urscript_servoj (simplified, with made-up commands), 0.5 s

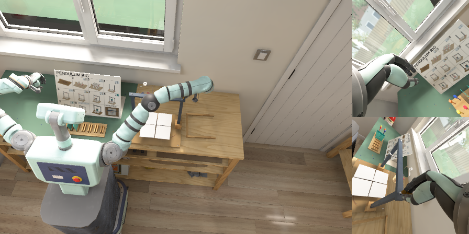R joints 143 58 117 48 -44 -154 -53, 448 -556 362, 4 2 -100, 54 84 4, 6, tips 13 28 104, 20 45 105, 6 48 104. L joints 122 84 -41 127 149 -135 123, 380 197 420, 17 0 -98, -98 0 -17, 15, tips 12 -25 104, 20 -53 105, 5 -53 105. Torso joints 164. Base. Camera -418 -492 1486, 54 -2 -84, 7 -99 7
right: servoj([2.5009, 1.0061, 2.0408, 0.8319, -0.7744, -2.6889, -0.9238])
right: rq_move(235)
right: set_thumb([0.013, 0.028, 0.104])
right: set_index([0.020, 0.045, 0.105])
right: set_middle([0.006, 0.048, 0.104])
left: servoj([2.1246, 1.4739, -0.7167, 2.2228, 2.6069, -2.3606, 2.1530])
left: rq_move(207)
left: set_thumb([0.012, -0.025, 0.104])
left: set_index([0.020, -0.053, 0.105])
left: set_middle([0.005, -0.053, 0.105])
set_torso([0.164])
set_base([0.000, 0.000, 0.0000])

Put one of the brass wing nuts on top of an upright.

right: servoj([2.5070, 0.9875, 2.0633, 0.8293, -0.8210, -2.7059, -0.9259])
right: rq_move(255)
right: set_thumb([0.013, 0.036, 0.102])
right: set_index([0.019, 0.041, 0.104])
right: set_middle([0.005, 0.043, 0.102])
left: servoj([2.1248, 1.4752, -0.7152, 2.2223, 2.6077, -2.3602, 2.1519])
left: rq_move(206)
left: set_thumb([0.012, -0.026, 0.104])
left: set_middle([0.005, -0.054, 0.105])
